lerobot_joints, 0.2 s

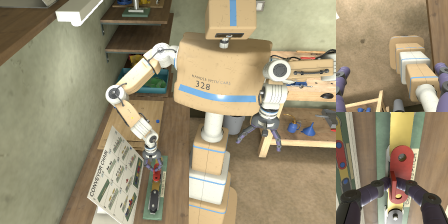R joints 55 40 -88 99 -67 -28 39, 308 -248 81, 2 7 -100, -22 97 6, 0, tips 0 -8 144, 0 8 145. L joints 127 26 -103 108 -83 32 -100, 357 201 444, 0 0 -100, 0 -100 0, 126, tips 0 75 146, 0 -74 147. Torso joints 713. Base. Camera 1121 74 1160, -75 -23 -63, -28 96 0
{"right_j1.pos": 54.6, "right_j2.pos": 39.5, "right_j3.pos": -88.3, "right_j4.pos": 98.6, "right_j5.pos": -67.3, "right_j6.pos": -28.2, "right_j7.pos": 39.1, "right_grip.pos": 0, "right_thumb_x.pos": 0.0, "right_thumb_y.pos": -7.9, "right_thumb_z.pos": 144.5, "right_index_x.pos": 0.0, "right_index_y.pos": 8.4, "right_index_z.pos": 144.6, "left_j1.pos": 126.7, "left_j2.pos": 25.8, "left_j3.pos": -103.4, "left_j4.pos": 107.6, "left_j5.pos": -83.2, "left_j6.pos": 32.1, "left_j7.pos": -100.2, "left_grip.pos": 100, "left_thumb_x.pos": 0.0, "left_thumb_y.pos": 74.6, "left_thumb_z.pos": 146.0, "left_index_x.pos": 0.0, "left_index_y.pos": -74.1, "left_index_z.pos": 146.5, "t1.pos": 712.6, "forward.pos": 0.0, "left.pos": 0.0, "turn_left.pos": 0.0}

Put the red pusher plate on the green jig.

{"right_j1.pos": 53.5, "right_j2.pos": 40.7, "right_j3.pos": -88.2, "right_j4.pos": 98.8, "right_j5.pos": -64.7, "right_j6.pos": -28.1, "right_j7.pos": 36.5, "right_grip.pos": 0, "right_thumb_x.pos": 0.0, "right_thumb_y.pos": 11.5, "right_thumb_z.pos": 133.8, "right_index_x.pos": 0.0, "right_index_y.pos": -19.6, "right_index_z.pos": 127.6, "left_j1.pos": 126.7, "left_j2.pos": 25.7, "left_j3.pos": -103.5, "left_j4.pos": 107.5, "left_j5.pos": -83.2, "left_j6.pos": 32.1, "left_j7.pos": -100.2, "left_grip.pos": 100, "left_thumb_x.pos": 0.0, "left_thumb_y.pos": 74.6, "left_thumb_z.pos": 146.0, "left_index_x.pos": 0.0, "left_index_y.pos": -74.1, "left_index_z.pos": 146.5, "t1.pos": 712.7, "forward.pos": -0.1, "left.pos": 0.0, "turn_left.pos": 0.0}
